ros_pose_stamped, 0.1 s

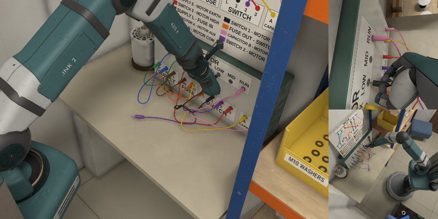R 664 -300 979, 87 8 -48, -38 -51 -77, 0, tips 16 36 106, 18 57 109, 6 45 62. Base. Camera -256 -394 1717, 69 19 -70, 28 -96 1
pose: {position: {x: 0.6640, y: -0.2996, z: 0.9793}, orientation: {x: -0.759, y: 0.406, z: -0.425, w: 0.279}}
gripper: {position: 0.0003}
thumb: {thumb_x: 0.0156, thumb_y: 0.0356, thumb_z: 0.1059}
index: {index_x: 0.0183, index_y: 0.0568, index_z: 0.1086}
middle: {middle_x: 0.0062, middle_y: 0.0451, middle_z: 0.0623}
base: {forward: 0.0000, left: 0.0000, turn_left: 0.000}

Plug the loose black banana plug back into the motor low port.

pose: {position: {x: 0.6648, y: -0.2998, z: 0.9791}, orientation: {x: -0.759, y: 0.406, z: -0.426, w: 0.279}}
gripper: {position: 0.0000}
thumb: {thumb_x: 0.0185, thumb_y: 0.0461, thumb_z: 0.1009}
index: {index_x: 0.0203, index_y: 0.0458, index_z: 0.1016}
middle: {middle_x: 0.0062, middle_y: 0.0451, middle_z: 0.0629}
base: {forward: 0.0003, left: 0.0000, turn_left: 0.000}
